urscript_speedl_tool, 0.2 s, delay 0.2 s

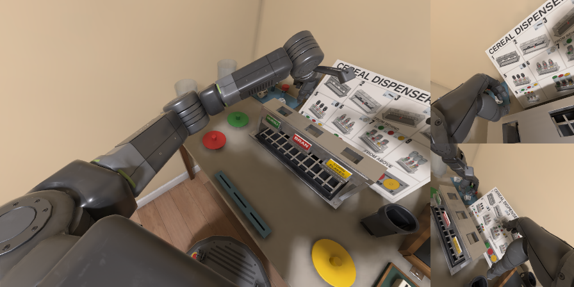R 405 242 171, 6 98 17, 35 -18 92, 96, tips 15 -12 123, 21 106 124, 4 106 125, -13 107 122, -28 104 102. L 290 348 465, 9 99 10, -69 13 -71, 17, tips 15 -31 124, 23 -63 125, 6 -63 125, -10 -40 66, -22 -39 60. Base. Head 26 48. Camera 546, -3 79 62, 100 4 0

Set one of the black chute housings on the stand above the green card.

speedl(in_tool([0.000, 0.000, 0.000, 0.00, 0.00, 0.00]), a=5) # right
rq_move(0) # right
set_thumb([0.000, 0.000, 0.000]) # right
set_index([0.000, 0.000, 0.000]) # right
set_middle([0.000, 0.000, 0.000]) # right
set_ring([0.000, 0.000, 0.000]) # right
set_little([0.000, 0.000, 0.000]) # right
speedl(in_tool([-0.148, 0.025, -0.003, -0.04, -0.05, -0.27]), a=5) # left
rq_move(91) # left
set_thumb([0.000, 0.059, 0.001]) # left
set_index([0.000, -0.056, 0.000]) # left
set_middle([0.003, -0.057, -0.002]) # left
set_ring([0.000, 0.000, 0.000]) # left
set_little([0.000, 0.000, 0.000]) # left
set_base([0.000, 0.000, 0.00])
set_head([0.00, 0.00])
